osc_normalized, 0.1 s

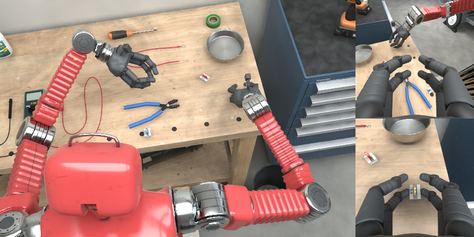R 538 -461 908, 73 0 -68, -1 -100 0, 22, tips 18 -20 146, 18 18 146, -18 18 147, -18 -18 147. L 506 -137 1125, -33 -77 -55, -92 39 1, 13, tips 18 15 147, 18 -14 146, -18 -15 147, -18 14 147. Camera -255 -177 2243, 47 -2 -88, -14 -99 -5

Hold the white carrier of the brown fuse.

[0.000, 0.000, 0.000, 0.000, 0.000, 0.000, -0.10, 0.000, -0.046, 0.002, 0.000, 0.048, 0.015, 0.000, 0.000, 0.000, 0.000, 0.000, 0.000, 0.000, 0.000, 0.000, 0.000, 0.000, 0.000, 0.80, 0.000, 0.000, 0.000, 0.000, 0.000, 0.000, 0.000, 0.000, 0.000, 0.000, 0.000, 0.000]
